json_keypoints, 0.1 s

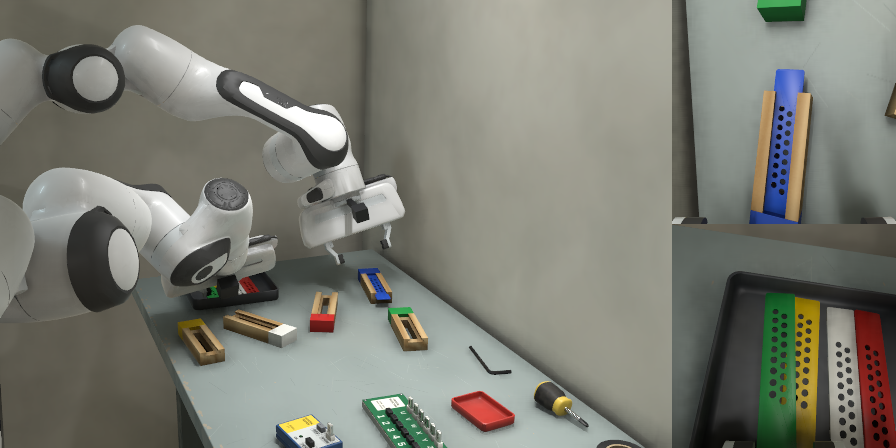R 545 384 37, 9 62 -78, 99 4 14, 30. L 822 368 76, 19 -40 -90, -96 12 -25, 80. Camera 200 -1006 596, 36 88 -30, 93 -38 1
{"right": {"points": [534.6, 309.5, 130.3, 520.1, 382.7, 33.0, 569.8, 384.6, 40.0]}, "left": {"points": [799.9, 416.8, 183.9, 774.2, 374.2, 63.8, 870.3, 362.6, 89.0]}}

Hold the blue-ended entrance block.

{"right": {"points": [546.5, 295.5, 160.2, 529.2, 367.9, 61.4, 589.0, 368.3, 69.6]}, "left": {"points": [825.1, 442.7, 173.2, 783.5, 399.5, 57.9, 880.8, 381.6, 72.9]}}
